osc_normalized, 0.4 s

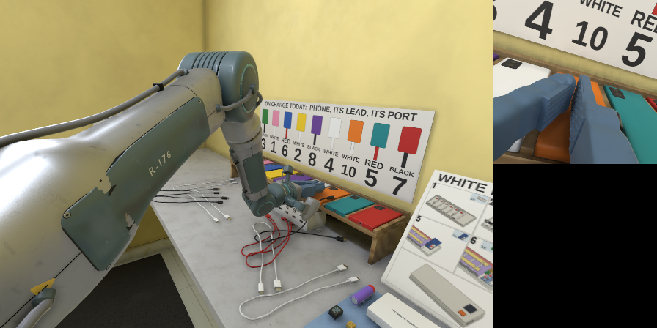R 591 610 134, 93 36 -3, 36 -93 1, 2. Base. Camera 199 -83 426, 19 94 -28, 98 -19 4

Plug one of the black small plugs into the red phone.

[0.060, -0.253, 0.042, 0.064, 0.081, 0.001, 0.46, 0.000, 0.000, 0.000]
